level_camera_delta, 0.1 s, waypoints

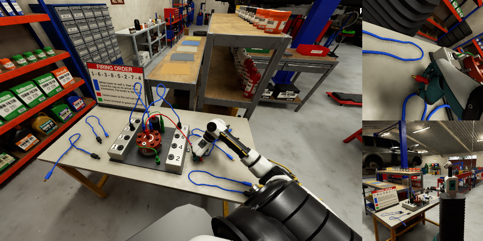R 106 645 369, -4 100 6, -77 1 -63, 3, tips 18 34 106, 18 58 108, 7 44 64, -10 41 57, -21 40 52. Base. Head -30 42. Camera 652, 1 69 72, 100 -1 0

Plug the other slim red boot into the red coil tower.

R500500500500501500497t503522487i505477484m500500499r500501499l500501499 B501500500 E501500
